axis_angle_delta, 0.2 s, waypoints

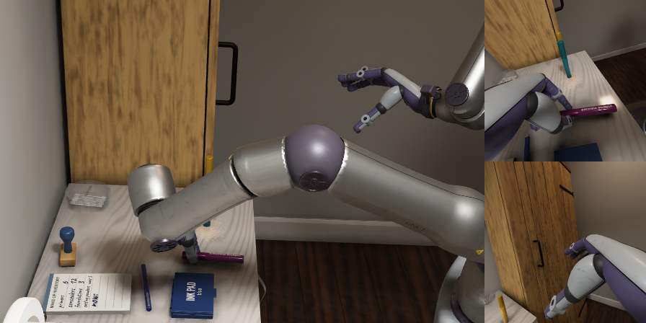R 435 -46 237, 75 38 -54, 64 -63 45, 106, tips 16 -12 136, 28 115 137, 6 116 138, -18 116 134. L 546 347 19, -27 -20 -94, -72 69 6, 0, tips 15 -38 137, 23 -63 139, 5 -32 82, -11 -28 72. Camera -150 1278 843, 48 -74 -47, -82 -57 6

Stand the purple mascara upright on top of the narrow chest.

right position: 0.0 0.0 0.0
left position: 0.0 0.0 4.0; rotation: 0.48 -0.84 -0.24 17.5; thumb: 0.3 -0.5 -0.1; index: 0.0 0.8 -0.2; middle: 0.0 0.0 0.2; ring: 0.0 0.0 0.3
